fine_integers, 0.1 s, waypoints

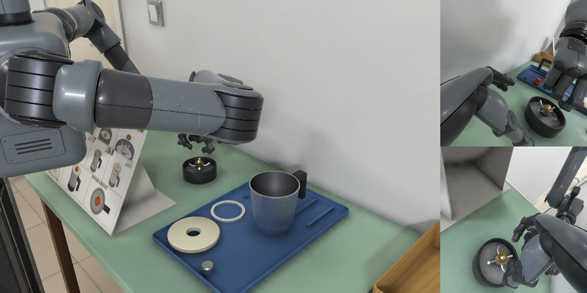R 420 147 83, 0 -1 -100, -46 89 -1, 20, tips 17 21 107, 26 71 109, 6 44 75, -13 40 66. L 455 246 67, -27 -79 -55, -92 38 -9, 96, tips 17 13 122, 29 -106 123, 6 -107 125, -13 -40 67. Base. Camera 140 -845 618, 29 84 -45, 94 -35 -4
42021,14700,8336,-7358,30542,-154,2003,1714,2118,10743,2620,7129,10881,560,4414,7454,-1308,3994,6642,45511,24603,6725,12119,-19081,7541,9600,1685,1292,12186,2906,-10600,12348,560,-10692,12459,-1310,-4015,6670,0,0,0

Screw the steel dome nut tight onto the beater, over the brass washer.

41947,14722,8319,-7338,30567,-121,2755,1714,1518,11643,2720,8029,11981,560,4513,8815,-1314,3993,6654,45514,24614,6812,12117,-19059,7653,9600,1683,1261,12196,2905,-10594,12350,560,-10686,12460,-1290,-4018,6661,12,-2,8
